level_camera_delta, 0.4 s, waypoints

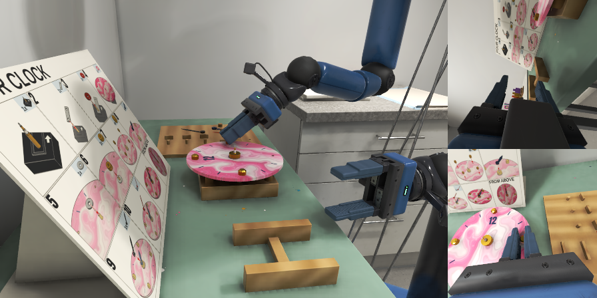R 13 230 685, -76 61 -20, -26 0 97, 13. L 182 237 430, -94 0 -33, 0 100 0, 60. Base. Camera 1157, 0 36 93, 100 -1 0

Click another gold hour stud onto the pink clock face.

R500507500500500500487 L500500500 B500500500
